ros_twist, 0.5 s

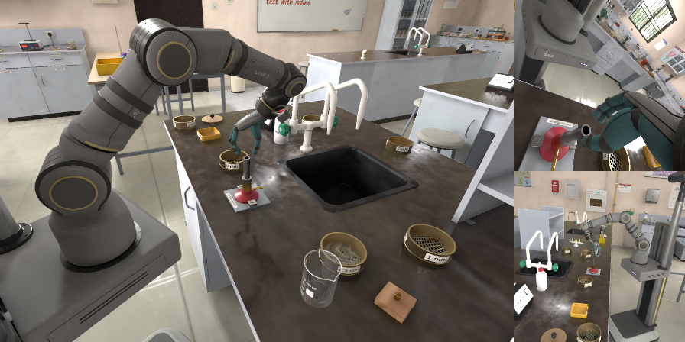R 449 -57 163, 0 -1 -100, -54 84 -1, 32, tips 13 17 105, 20 61 106, 5 62 106. Camera -61 -490 503, 68 52 -52, 62 -78 2

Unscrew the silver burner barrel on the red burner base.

twist: {linear: {x: 0.002, y: -0.001, z: -0.002}, angular: {x: -0.01, y: 0.00, z: -2.06}}
gripper: {position: 0.032}
thumb: {thumb_x: 0.000, thumb_y: 0.000, thumb_z: 0.000}
index: {index_x: 0.000, index_y: 0.000, index_z: 0.000}
middle: {middle_x: 0.000, middle_y: 0.000, middle_z: 0.000}
